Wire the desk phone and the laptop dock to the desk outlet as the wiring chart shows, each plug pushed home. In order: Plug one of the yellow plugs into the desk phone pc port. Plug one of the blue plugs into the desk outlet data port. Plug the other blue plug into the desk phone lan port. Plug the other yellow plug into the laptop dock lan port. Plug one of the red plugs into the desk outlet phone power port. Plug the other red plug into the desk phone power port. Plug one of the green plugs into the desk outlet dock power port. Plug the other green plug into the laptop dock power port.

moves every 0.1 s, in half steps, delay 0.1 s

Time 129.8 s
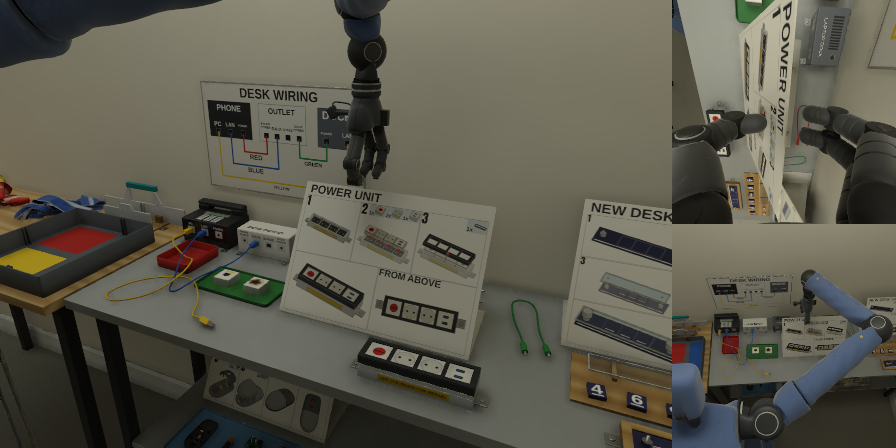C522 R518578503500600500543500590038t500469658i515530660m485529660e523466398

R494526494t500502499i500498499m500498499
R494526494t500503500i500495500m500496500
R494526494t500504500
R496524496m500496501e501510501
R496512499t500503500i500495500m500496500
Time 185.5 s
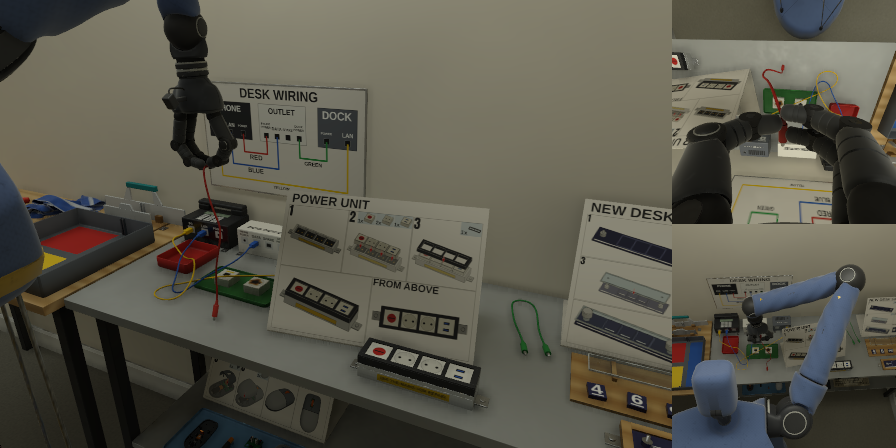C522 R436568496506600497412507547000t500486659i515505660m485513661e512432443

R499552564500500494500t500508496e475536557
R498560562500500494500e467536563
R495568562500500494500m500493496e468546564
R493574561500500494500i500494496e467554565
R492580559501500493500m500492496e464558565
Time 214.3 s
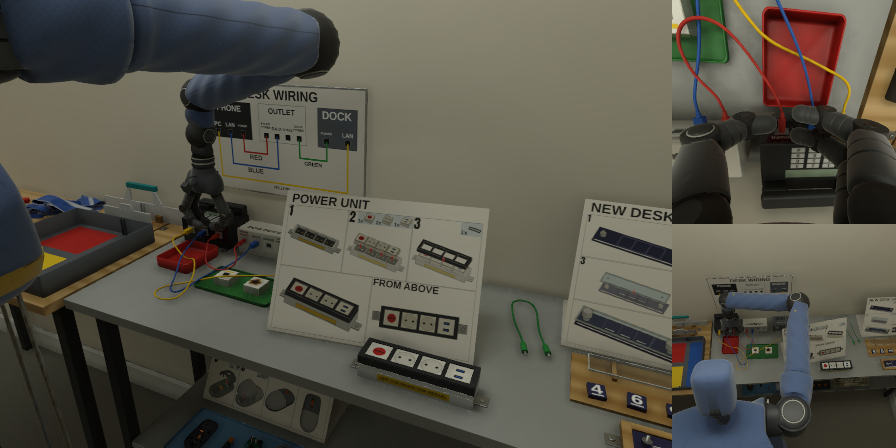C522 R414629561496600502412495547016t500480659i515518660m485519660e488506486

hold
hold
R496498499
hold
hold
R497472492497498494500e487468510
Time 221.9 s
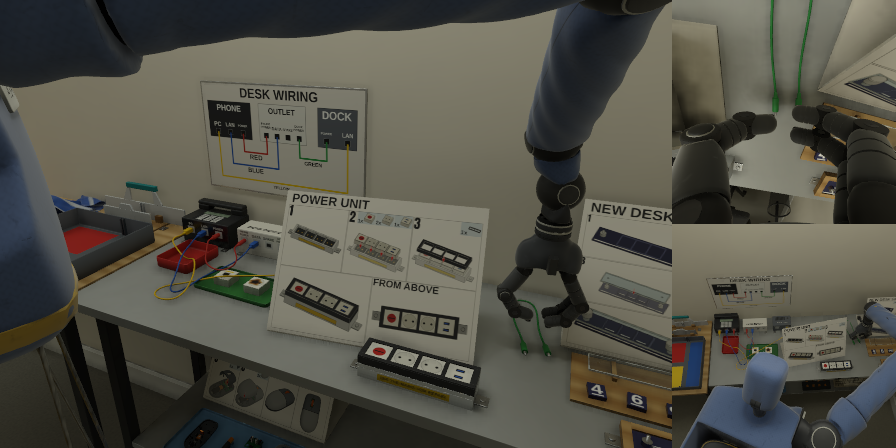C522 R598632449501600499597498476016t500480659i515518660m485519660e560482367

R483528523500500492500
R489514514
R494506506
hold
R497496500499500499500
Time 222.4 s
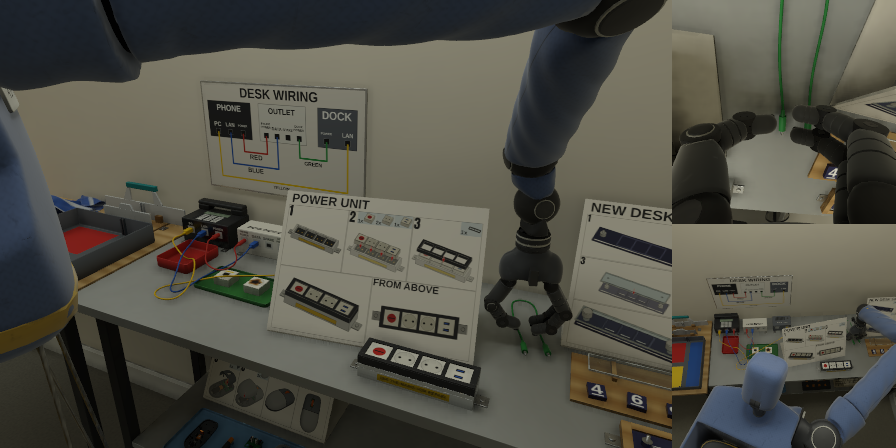C522 R595640454506600499597494475016t500480659i515518660m485519660e559486373

R497496500
hold
hold
hold
R497496497
hold
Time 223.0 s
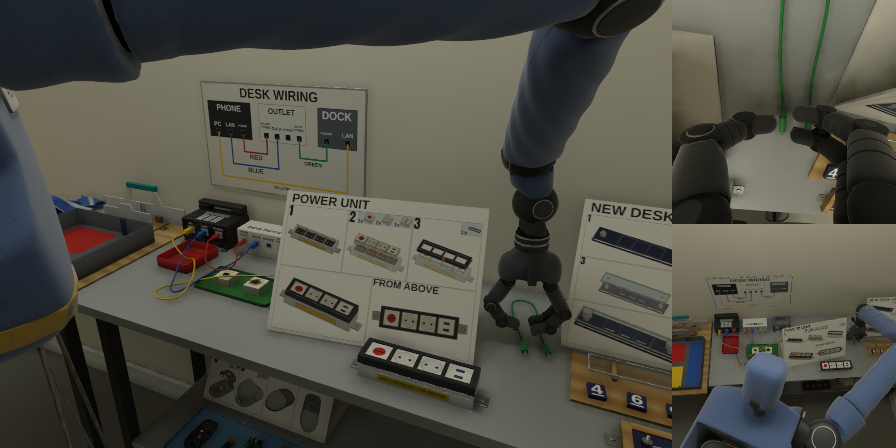C522 R595640454507600498597493476016t500480659i515518660m485519660e559486373

hold
R497496500
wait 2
R497516494504498493500t500501499i500499500m500499499
R496534490508496489500t500503499i500498500m500497499
R493534490507498490500t500501500i500499500m500499500
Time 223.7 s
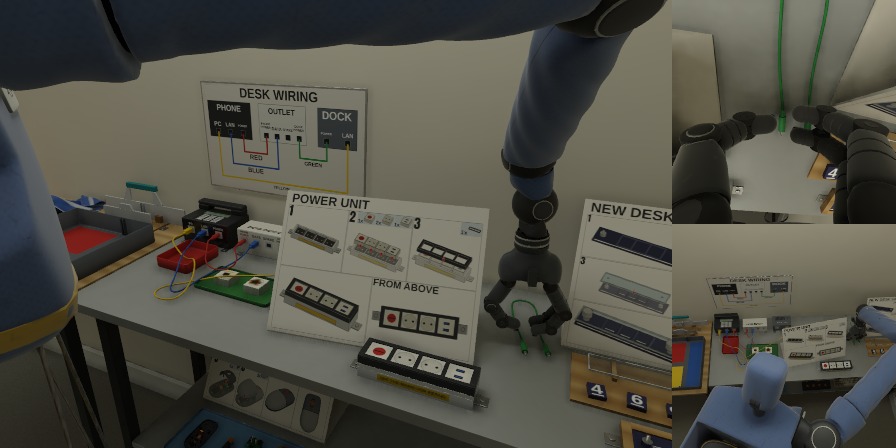C522 R595641453509600499597491476016t500480659i515518660m485519660e559486372

R494522497t500502499i500498499m500498499
R489516503t500499501i500500501m500500501
R487514504i500501500
R490506501
hold
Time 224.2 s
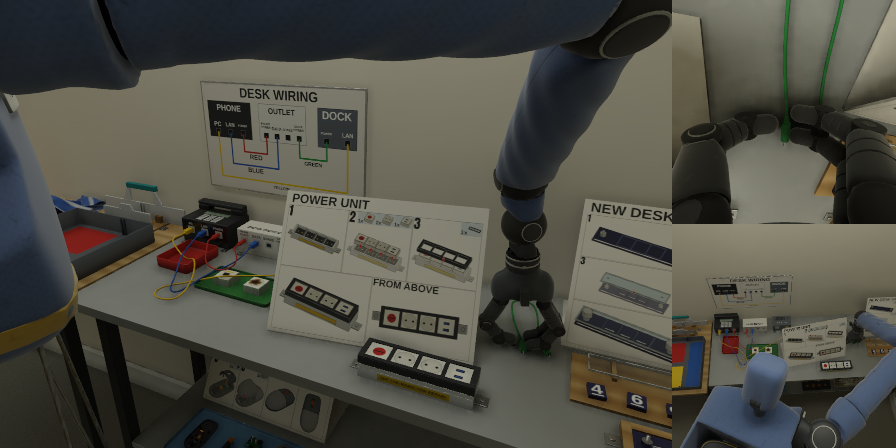C522 R594648453513599502597488477013t500482658i515517660m485517660e560491370

hold
Rt500503501i500496500m500495499
Rt500504501
Ri500496501m500495500
Rt500503500i500495500m500495500
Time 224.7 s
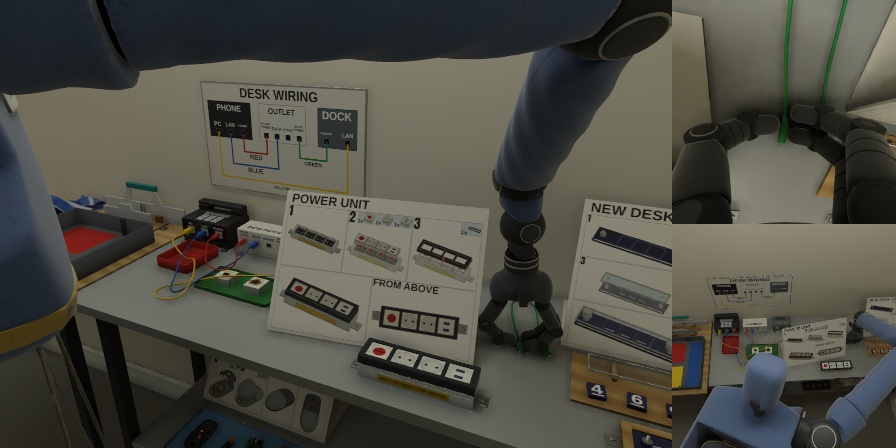C522 R593648453513599503597488477008t500484658i515515660m485514660e560491370

Rt500498500i500495500m500501500
Ri500495500m500501500
Ri500495500
Ri500495500
Rt500499501i500494499
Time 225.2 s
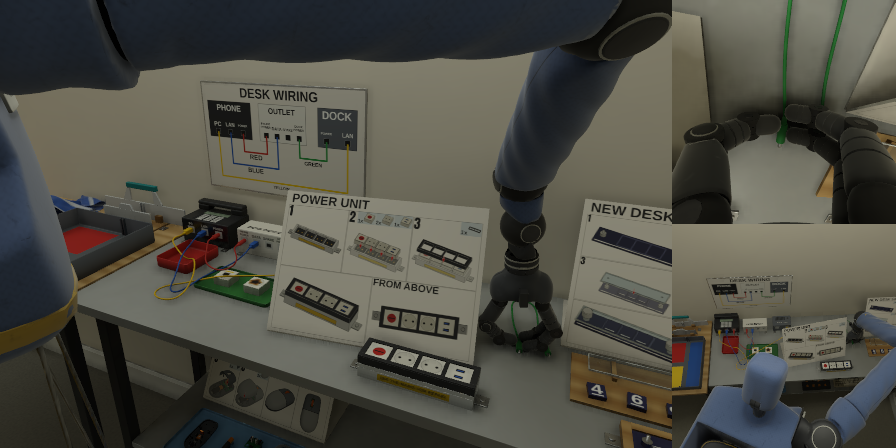C522 R593648453513599503597488477005t500485657i515510661m485514660e560491370

Ri500494499
Rt500501500i500499498m500498499
Rt500503499i500498498m500496498
hold
R497492500
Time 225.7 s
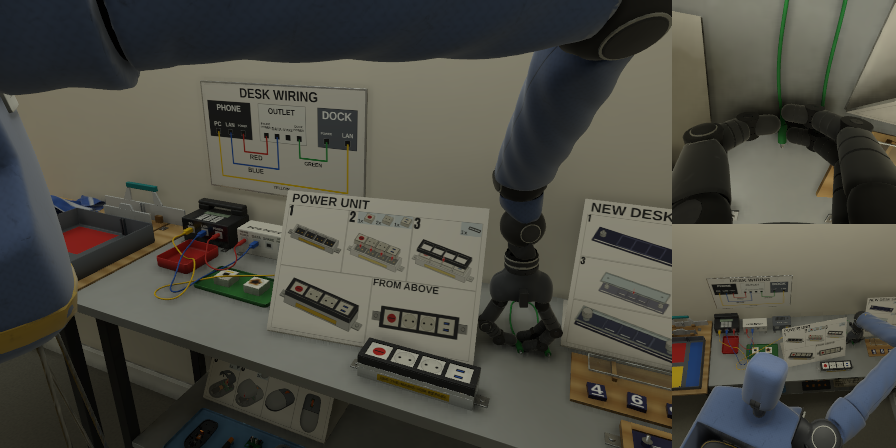C522 R593648453513599502597488477003t500485657i515506660m485513660e560491370

R497488500m500497499
R497482500
R497478500t500502500i500499499m500498499
R497478500
R497482500
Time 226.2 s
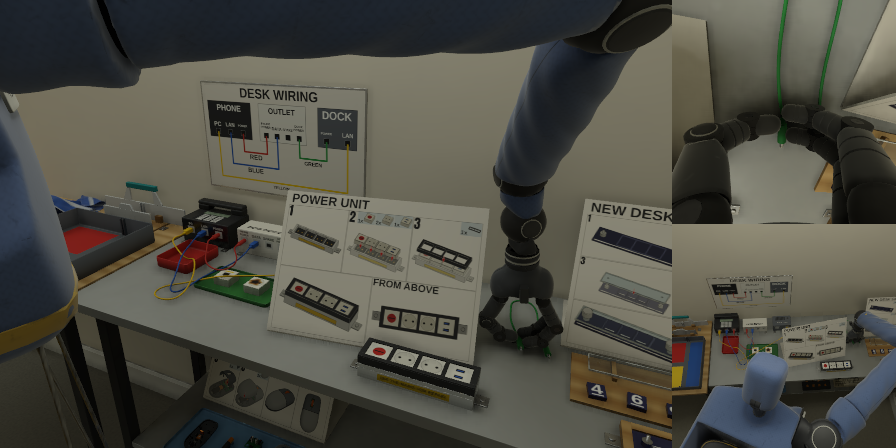C522 R593646453513599503596488477003t500485658i515507660m485513660e560489369

R497486500
R499490501
hold
hold
R497496500
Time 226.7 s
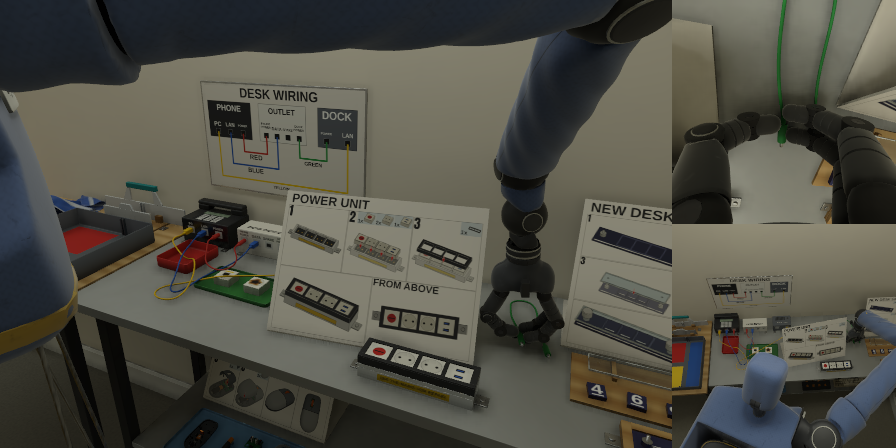C522 R594643453513599502596488477003t500485658i515507660m485513660e560487369

hold
hold
hold
hold
hold
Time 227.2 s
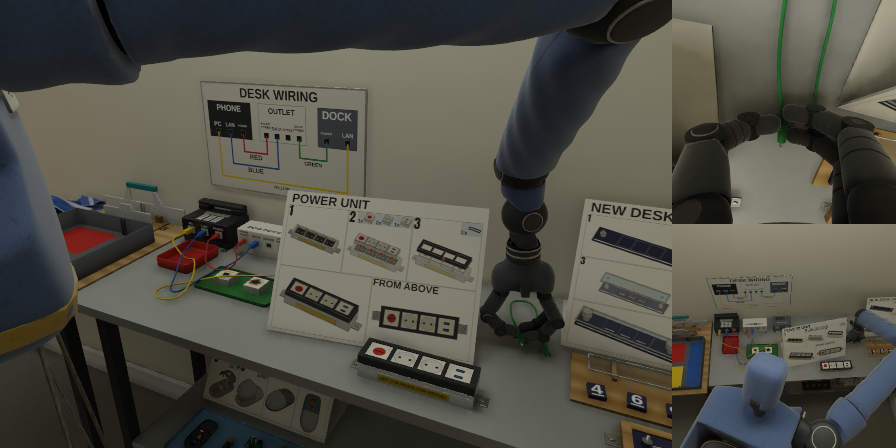C522 R594643453513599502596488477003t500485658i515507660m485513660e560487369

hold
hold
hold
hold
R504470487497498509500i500497499
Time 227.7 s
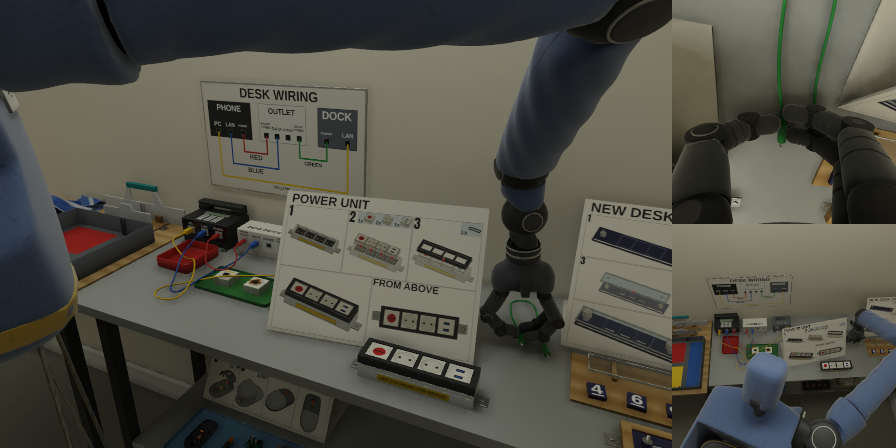C522 R594643453513599502596488477003t500485658i515507660m485513660e560487369

R514444474497498517500t500503499m500497499
R518420470497500517500i500497498m500496498
R514408472497500514500t500504498i500496498
R507394482497500509500t500505498m500495498
R501388487t500506497i500495497
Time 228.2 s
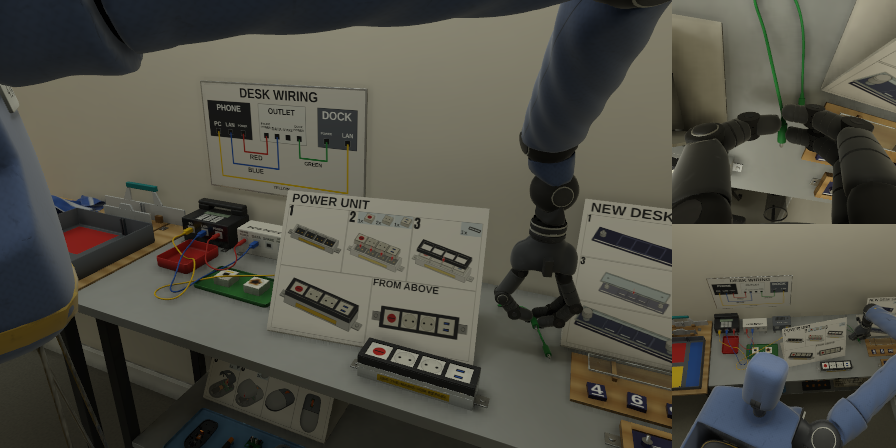C522 R597628447502600501597498478002t500485658i515507660m485513660e560478362

R499388490t500506497i500494497m500494497
R501386490t500507497m500493497e489436486
R500386492499506501500
R499386496499510501500
R497388497499514501500i500493496
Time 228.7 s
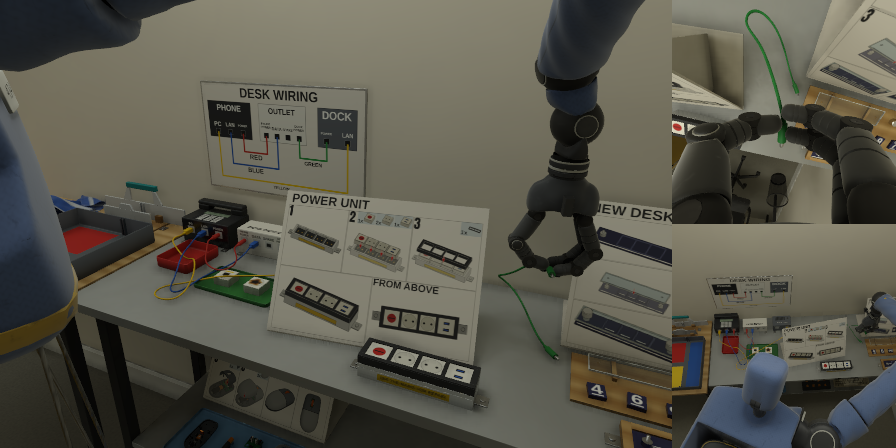C522 R598599444501600501597500476001t500486658i515506660m485513661e558460354

R496386499497516500500m500493496
R494388500497518500500
R494386500499518501500
R496388499499516501500e482450499
R496388499499516501500e480450503
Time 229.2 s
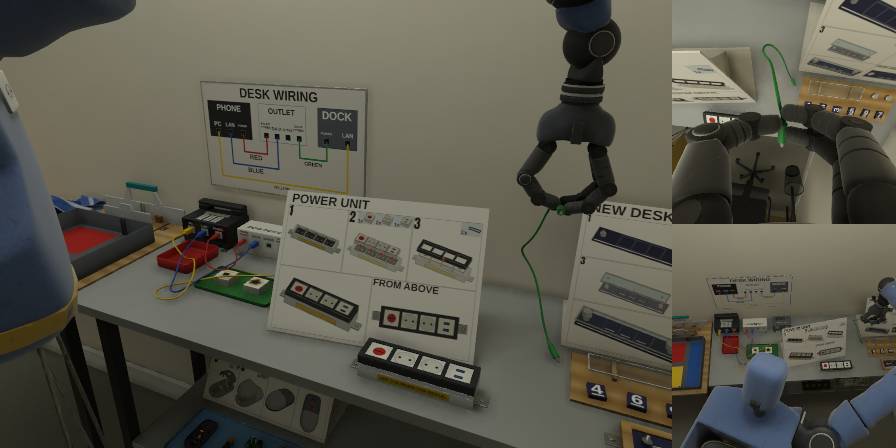C522 R597570444501600501592500462001t500486658i515506660m485513661e554446348

R493390499499518501500e480454500
R487396496497522500500
R482406490497524500500
R474416486500524500500
R466424480500528500500e483466478
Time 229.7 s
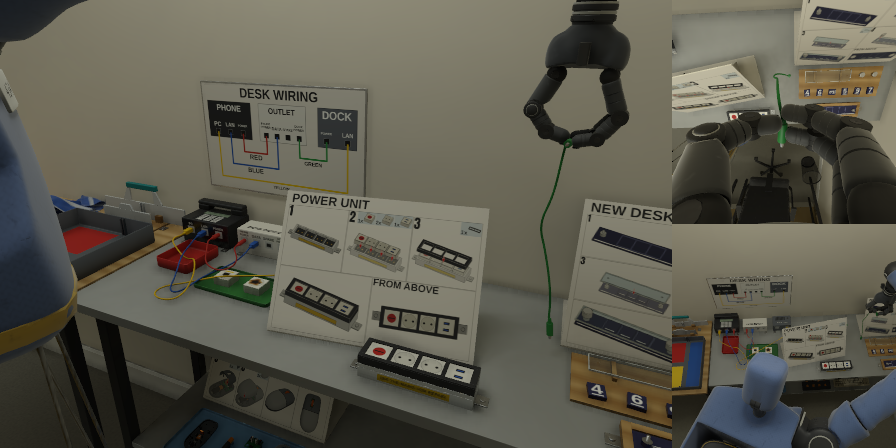C522 R596542443500600500584500445001t500486658i515506660m485513661e548432345

R457434475499532501500e474452480
R450442474499534501500e477458475
R443452472499536501500e486478463
R436464468499538501500e487484459
R429472469499540501500e480474461
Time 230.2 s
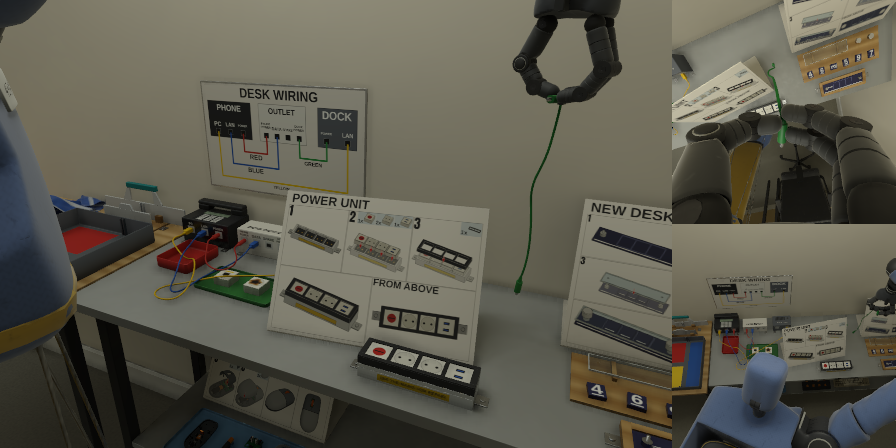C522 R584525436501600501564500423001t500486658i515506660m485513661e542422334

R419480474499544501500e484480462
R411488477499546501500e494496463
R405496482499546501500e497502466
R404500489500548500500e486482477
R401502498499548501500e486480489
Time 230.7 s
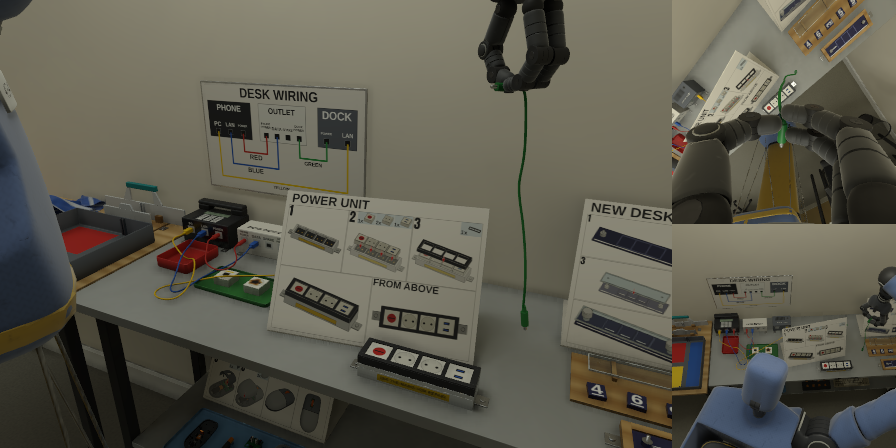C522 R563521429501600500527500404000t500486658i515506660m485513661e538417323

R397500505500548503500e494494497
R397502514500548503500e501504504
R398502521500548503500e504502516
R398502529500546503500e504500530
R397502536501546501500e503498540
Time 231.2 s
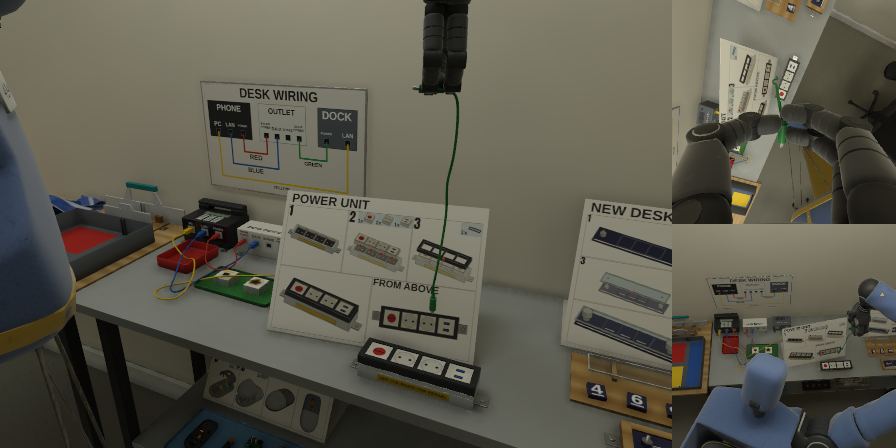C522 R534522432501600500477500403000t500486658i515505660m485513660e535413326

R396502540501546501500e502498549
R396502543500546503500e502496555
R396502543500546503500e499496561
R397504545501546501500e498496565
R397506548501548501500e496498569
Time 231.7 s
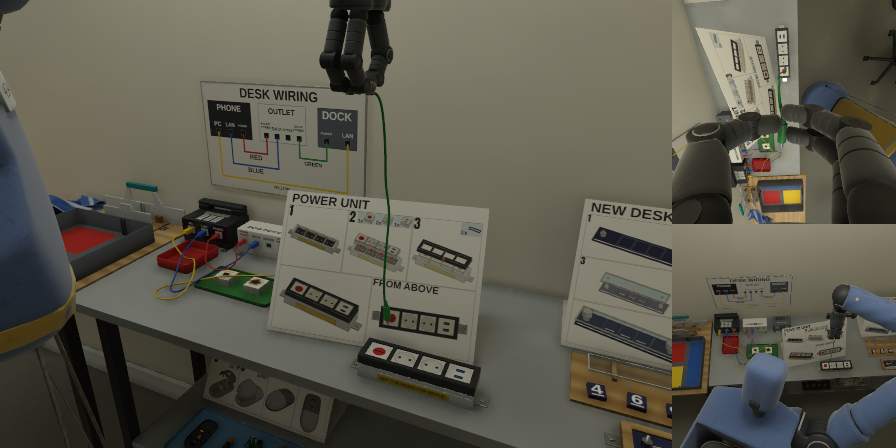C522 R509523441501600499442500419000t500486658i515505660m485512660e534410338

R399506549501548501500e495500576
R401508552501546501500e494502581
R401510555503546503500e491504584
R401514557501548504500e488506589
R404514557500548503500e484510593
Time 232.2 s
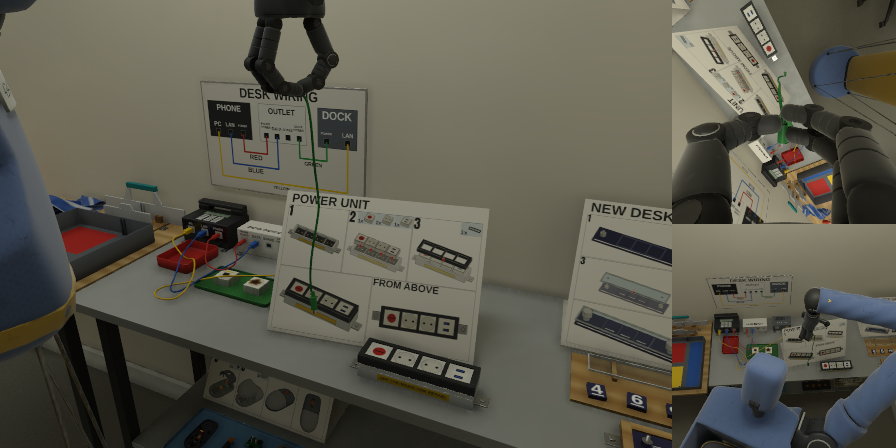C522 R483526454501600500412501452000t500486658i515505660m485512660e530407361

R407516560501548501500e480512595
R407518560501548501500e477516595
R413518560501546501500e475518594
R417520559501544501500e474520589
R424518554501542501500e474520584
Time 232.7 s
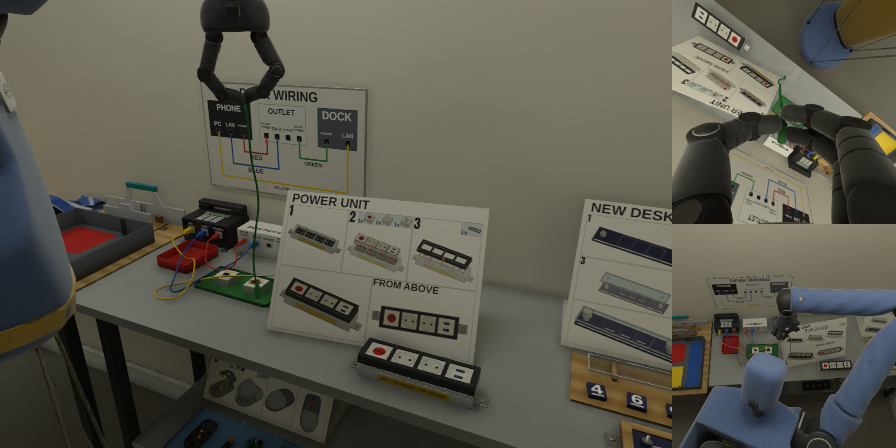C522 R459531470501600499400501495000t500486658i515505660m485512660e522409388

R433518549501538501500e475522574
R441516546503532500500e476522564
R447514540503528500500e478520557
R454510533501526501500e481516545
R461510529501522501500
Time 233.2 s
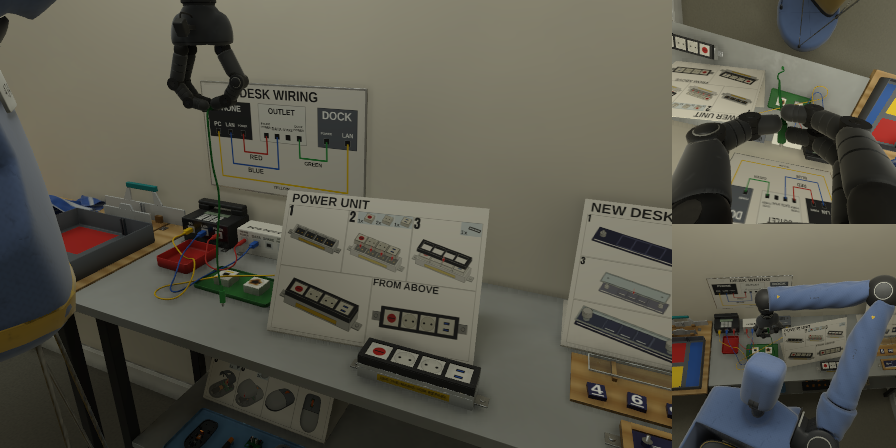C522 R443536483501600500404501529000t500486658i515505660m485512660e514413409

R468508524501516501500
R475504517500512500500
R483500509
R492498503503502500500
R497498500
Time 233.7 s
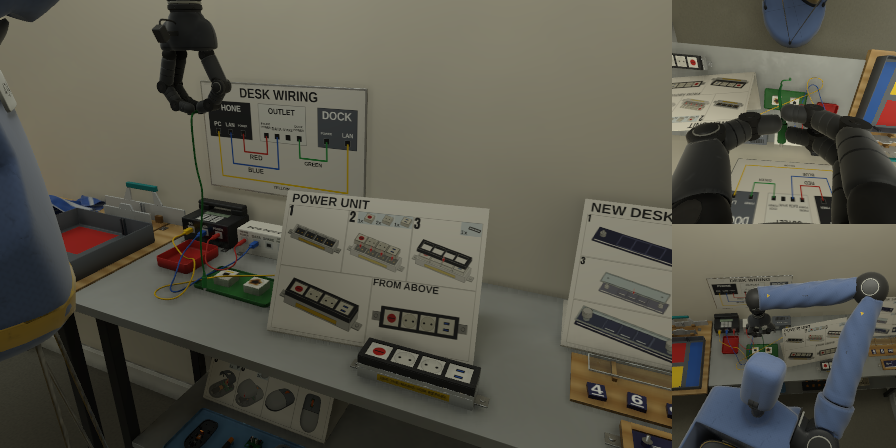C522 R435538489500600499409501542000t500486658i515505660m485512660e509416417

R499498499500500500500
hold
hold
hold
hold
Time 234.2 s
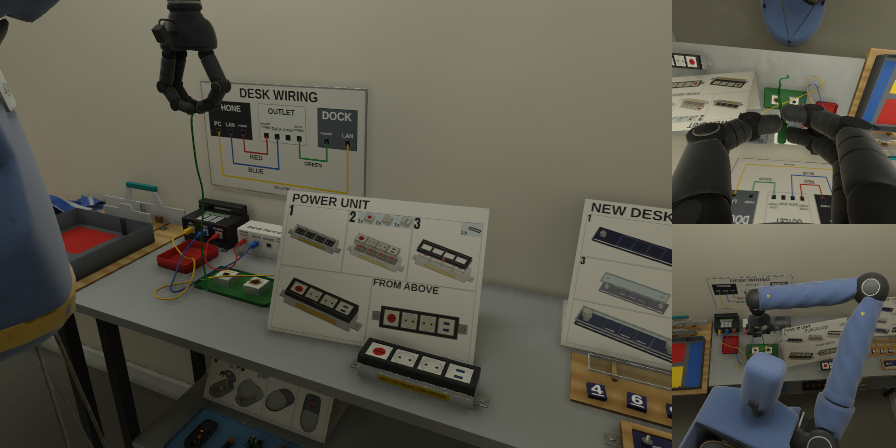C522 R435538489500600500409500542000t500486658i515505660m485512660e510416417

R496500501
hold
hold
hold
hold
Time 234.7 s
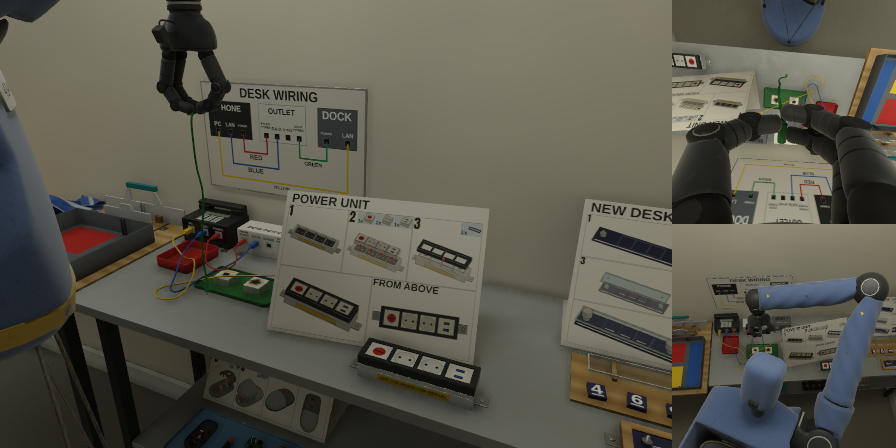C522 R435538489500600500409500542000t500486658i515505660m485512660e509416417

hold
hold
hold
hold
hold
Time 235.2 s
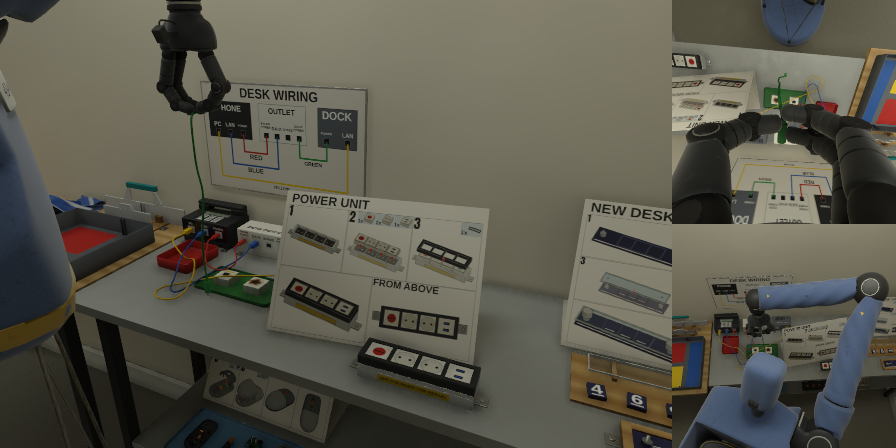C522 R435538489500600500409500542000t500486658i515505660m485512660e509416417

hold
hold
hold
hold
hold
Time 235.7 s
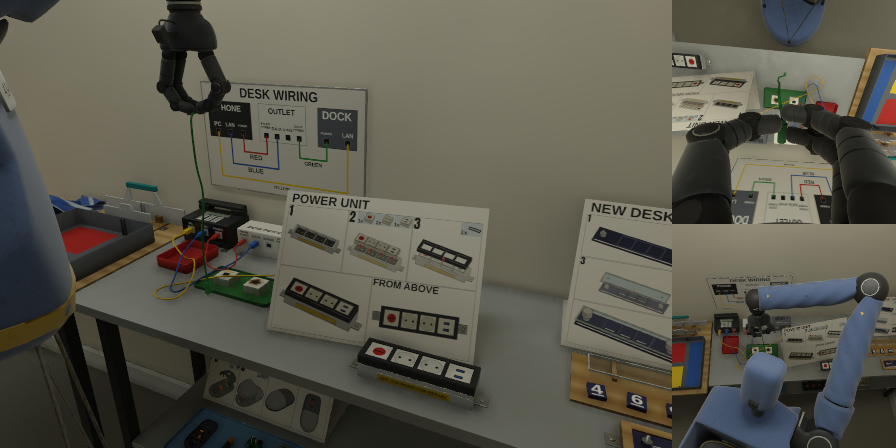C522 R435538489500600500409500542000t500486658i515505660m485512660e509416417

hold
hold
hold
hold
hold
hold
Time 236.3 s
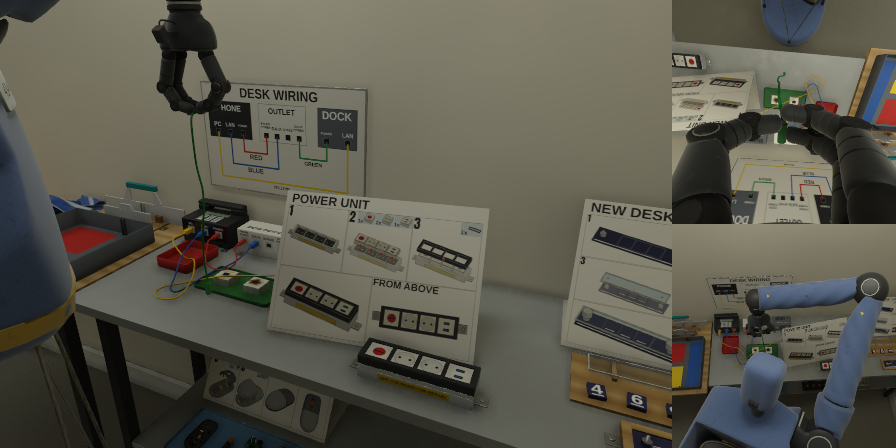C522 R435538489500600500409500542000t500486658i515505660m485512660e509416417

hold
hold
R497526503
R497552506500502500500
R499568513e507544532
R502570521500502500500e503544537
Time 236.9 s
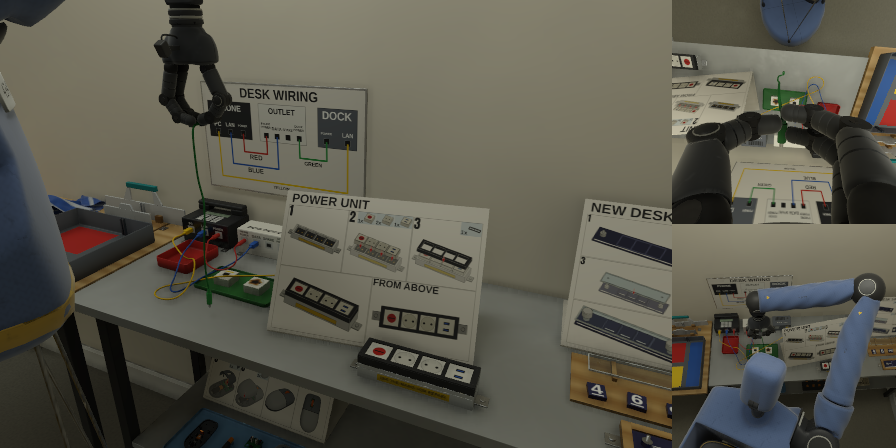C522 R435546490500600500410500543000t500486658i515505660m485512660e510420420

R506574540e500550542
R513572558e495552545
R515572565
R518574565
R520580559
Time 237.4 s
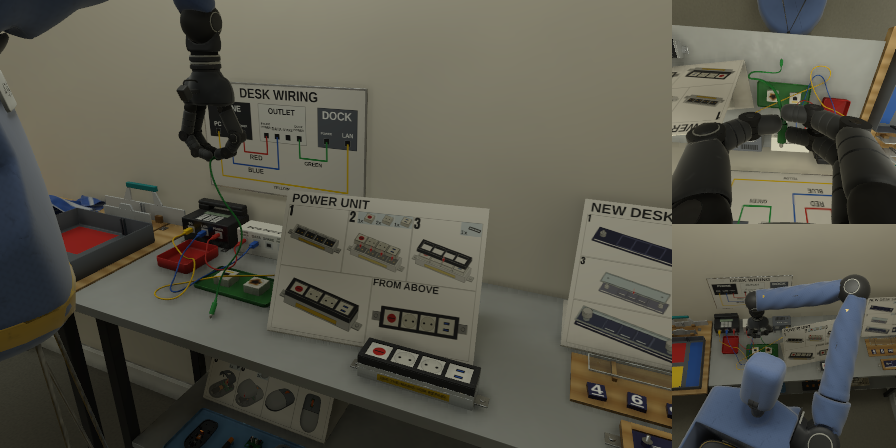C522 R439566503500600499410500543000t500486658i515505660m485512660e509433432

R523586554e495562540
R520588548e495562537
R520588545e497564534
R522588541e495566534
R523590539e495568531
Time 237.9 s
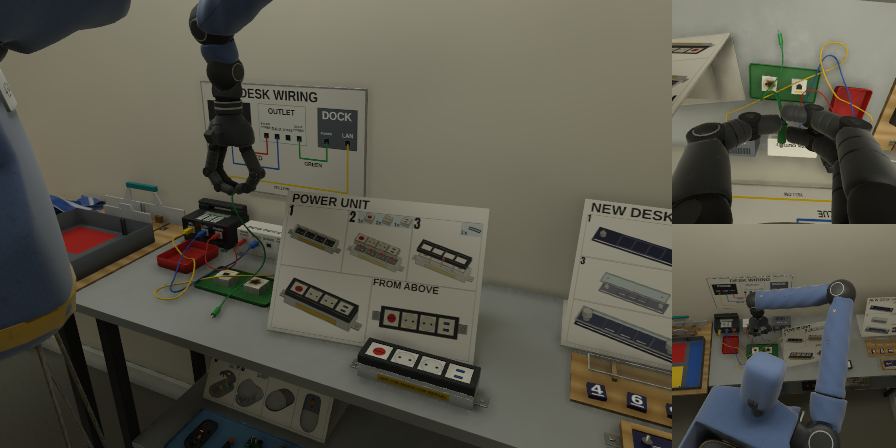C522 R445590516500600499410500543000t500486658i515505660m485512660e507449443

R523592539e497574528
R524592538e497574525
R527590535504502499500e493568524
R529588531
R528582525504500499500
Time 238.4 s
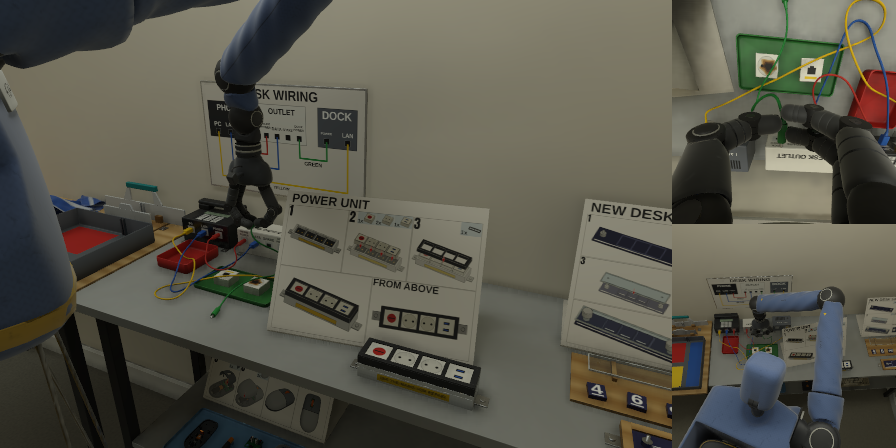C522 R453616527500600499410500544000t500486658i515505660m485512660e505468451

R528576522e511580506
R523566520504500499500e513582501
R519556515e507566501
R511544514e503550503
R507530513e501548501
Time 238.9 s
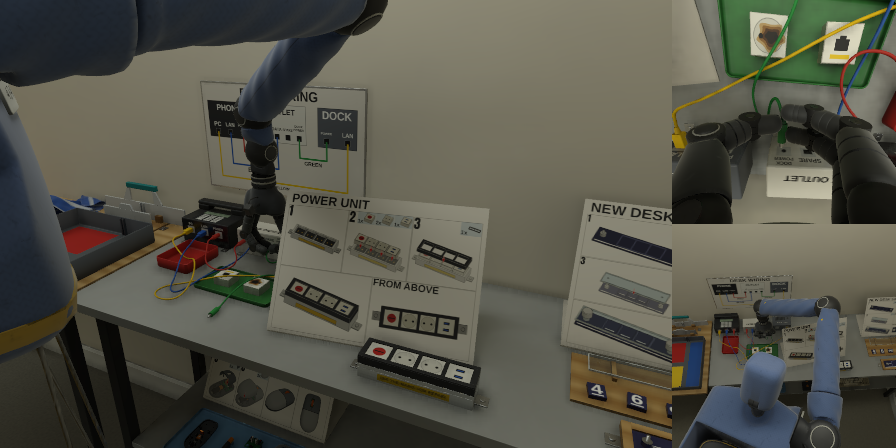C522 R460635533500600501410500544000t500486658i515505660m485512660e506489453

R501520507t500506497i500495497m500494497e507546499
R499508501e510536496
R500500500t500505497
R499498499501500499500i500496497
hold
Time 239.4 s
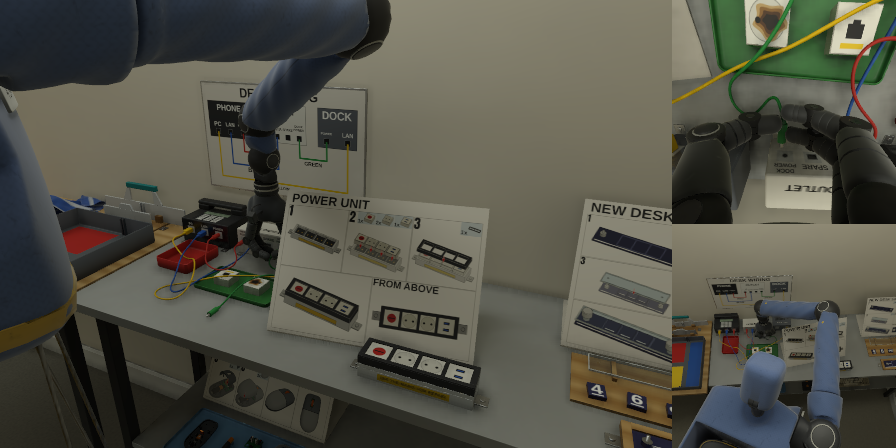C522 R460639534501600501410500544000t500486658i515505660m485512660e507495453

R499498499
hold
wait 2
R500498497
hold
hold
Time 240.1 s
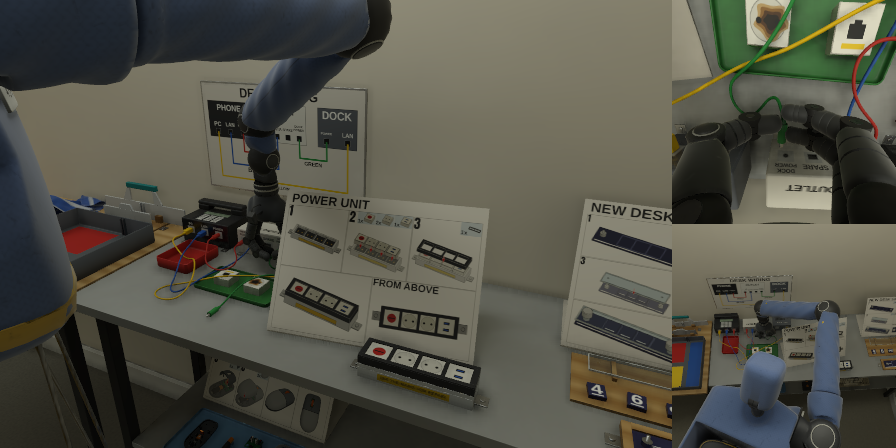C522 R460639534501600502410500544001t500486658i515506660m485512660e507495452

hold
R497496509492498506500t500508496i500493496m500492496
R497496517483496509500t500509495i500492496m500491496
R499496518485498507500i500492495
R497498514492498503500i500492495e479526516
R500496508496500501500t500510494m500491495e492526503
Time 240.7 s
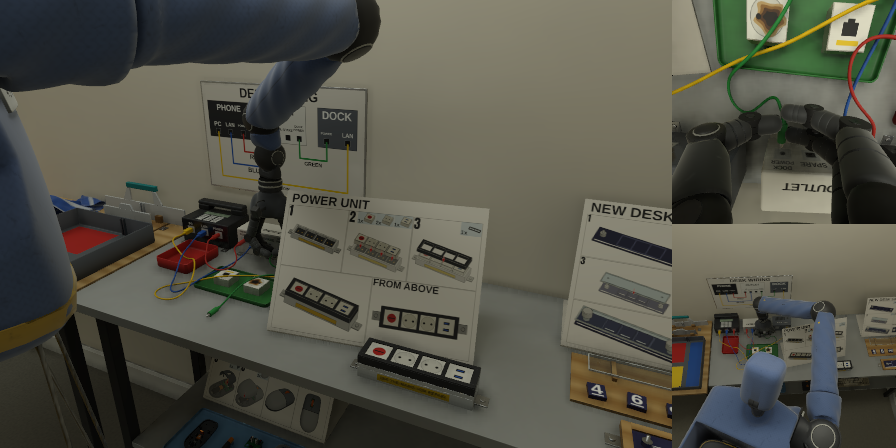C522 R460638536497600493409500542000t500486658i515505660m485512660e502497456

R500496503499500501500e499524501
Re500516500
R499500499
hold
hold
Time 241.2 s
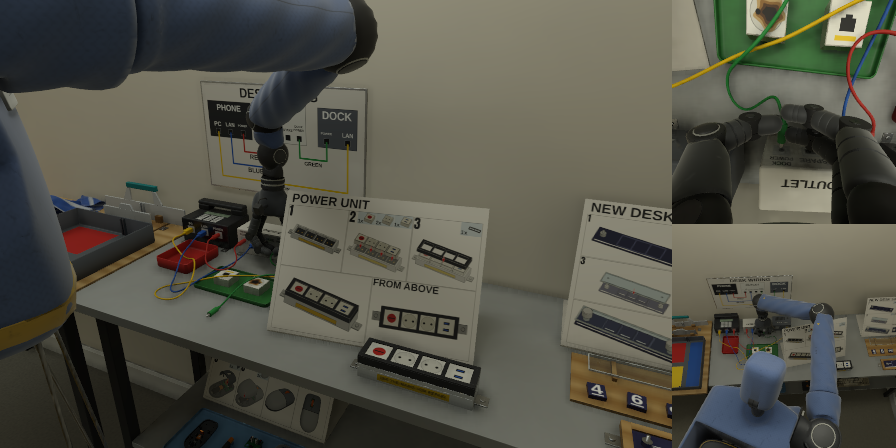C522 R461638537495600491409500542000t500486658i515505660m485512660e502501456

R497496500501498499500
R497496503
R499498504
R501498504
R503498506
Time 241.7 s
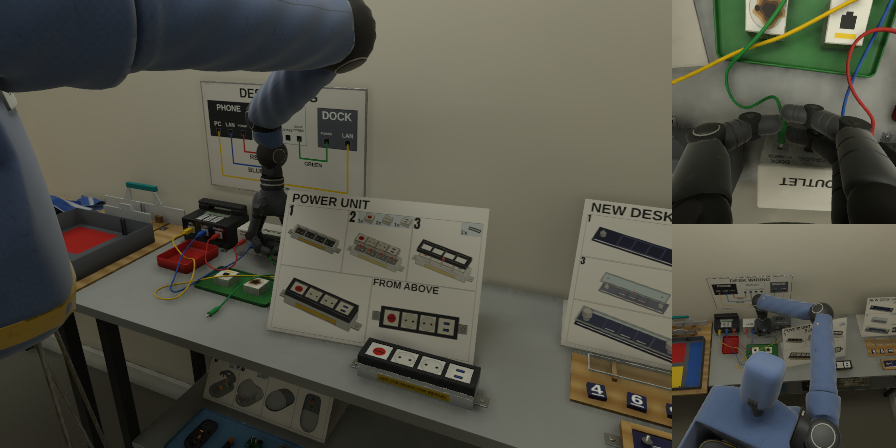C522 R460638538496600492409500541000t500486658i515505660m485512660e502501456

R501498507
hold
R499496501501500499500i500491495m500491495
Rt500512493i500490494m500490495
Rt500513492i500489493m500489494
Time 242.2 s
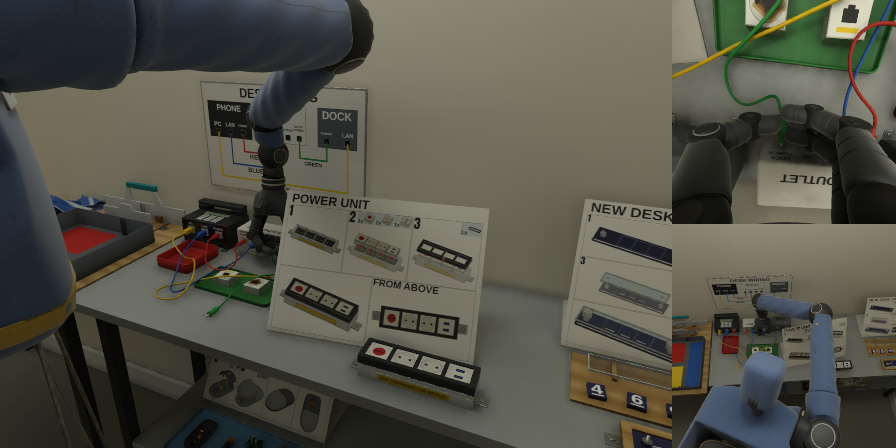C522 R461638539496600492409500541000t500486658i515505660m485512660e501501457

Rt500514492m500488494
hold
Ri500489493
R500498503t500514491
R503498506i500488493
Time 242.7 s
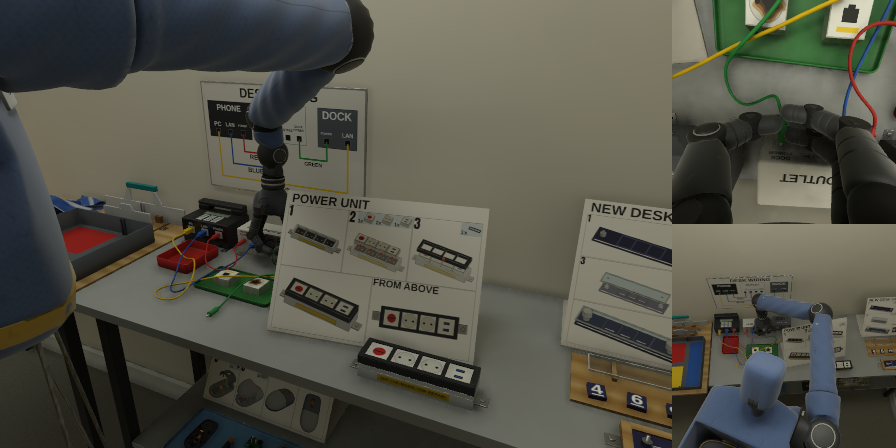C522 R461638539497600492409500541000t500486659i515505660m485511660e501501457

R504498510
R506498514
R506496517
R506496514
hold
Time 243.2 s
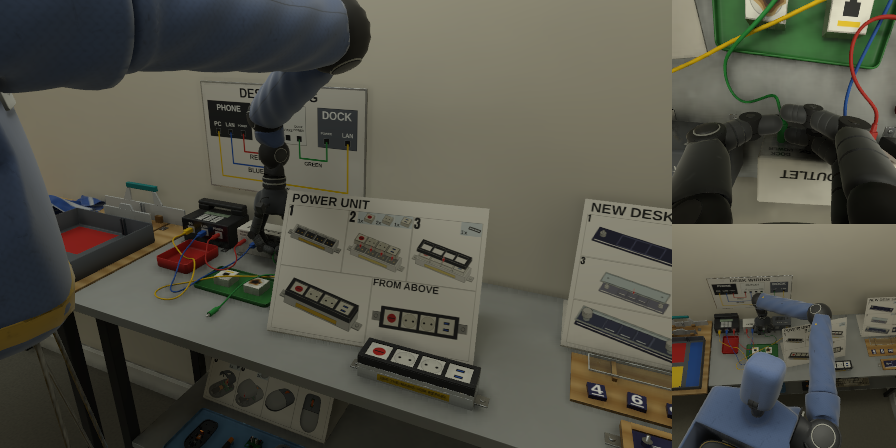C522 R462638541496600492409500541000t500486659i515505660m485511660e499502458

hold
R501496504
R500496500
R499496499
R497496497
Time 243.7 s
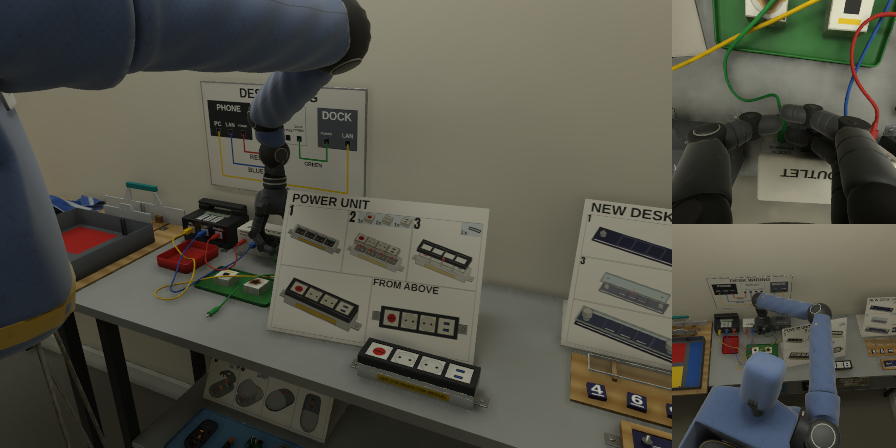C522 R462638541497600492409500541000t500486659i515505660m485511660e500501457

hold
R497496497
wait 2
R499498499
R500498503
R503496506493500501500
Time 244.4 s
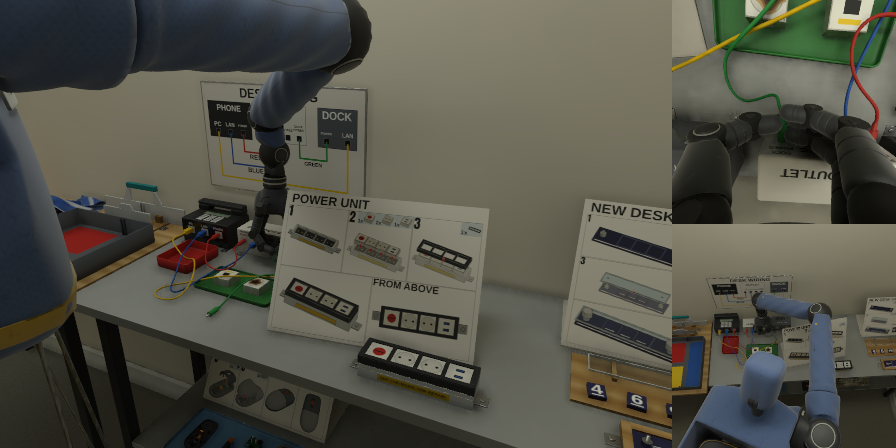C522 R462638541497600492409500541000t500486659i515504660m485511660e500501457

R504496510490500504500
R504498513501500499500
R506500514515500493500
R507498515510500496500
R510496518499500501500
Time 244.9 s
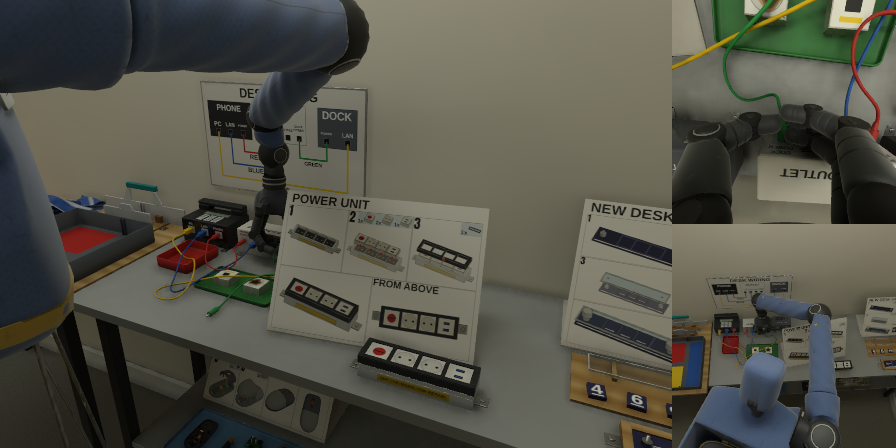C522 R462639541498600494409500541000t500486659i515504660m485511661e500502457

hold
hold
hold
R504496510
R500496500
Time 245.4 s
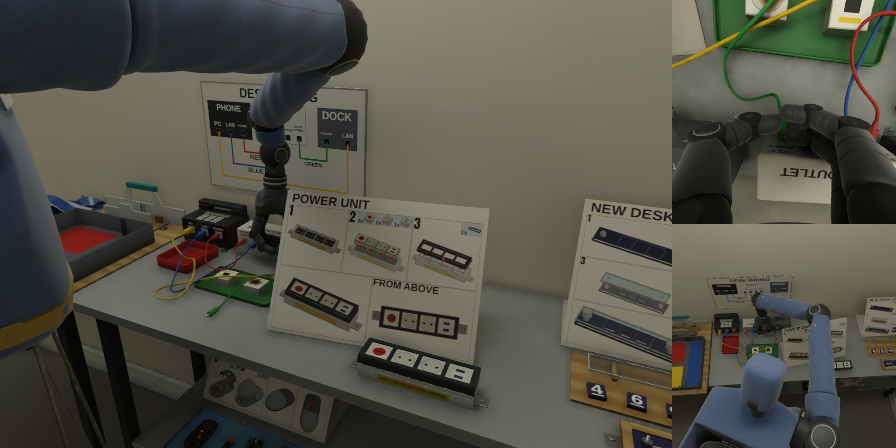C522 R462639541496600492409500541000t500486660i515504660m485511661e499502458

R496496493
R491496486
R491496486
hold
hold
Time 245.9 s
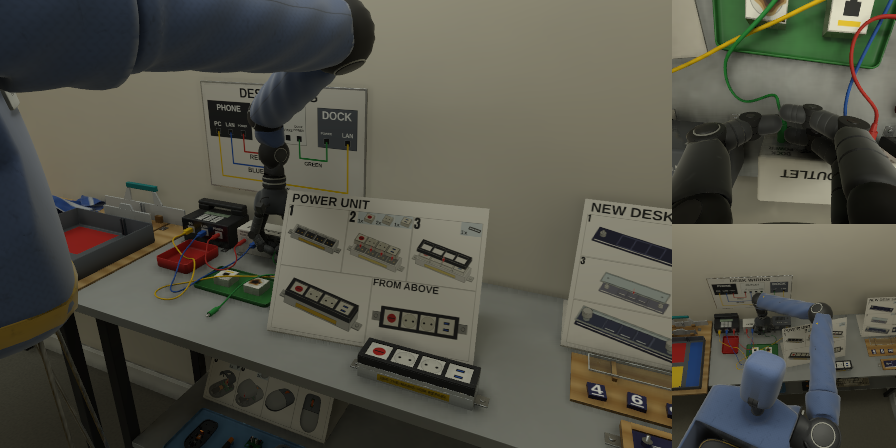C522 R462638540497600493409500541000t500486659i515504660m485511661e501502457

hold
hold
hold
R493500493501502499500
R491502492504502499500
R494502494504502499500
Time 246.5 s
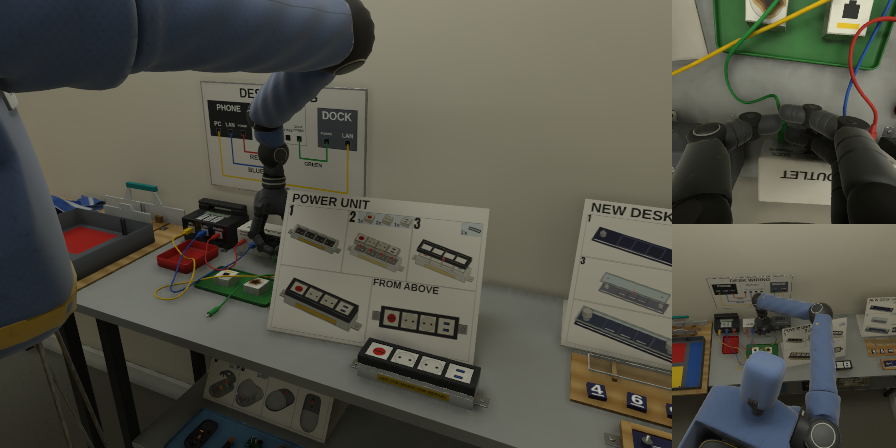C522 R461638540497600493409500542000t500486659i515503660m485511660e501502456

R497500497
R500500503
R501500504e490498510
Re492496509
hold
